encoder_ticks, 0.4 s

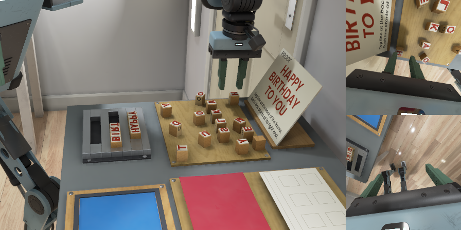R joints 144 49 -86 125 -67 98 -101, 387 -192 194, 0 0 -100, 0 -100 0, 110. L joints 125 56 -93 93 92 -89 -9, 550 350 54, -1 -1 -100, -71 -70 1, 32. Torso joints 332. Base. Camera 963 -470 493, -50 71 -51, 81 59 4
3682,2606,1068,3476,1289,3161,894,110,3466,2685,991,3103,3093,1032,1950,32,332,0,0,2048

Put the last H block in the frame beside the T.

3683,2606,1068,3475,1290,3161,894,110,3461,2687,992,3085,3087,1036,1930,32,332,0,0,2048
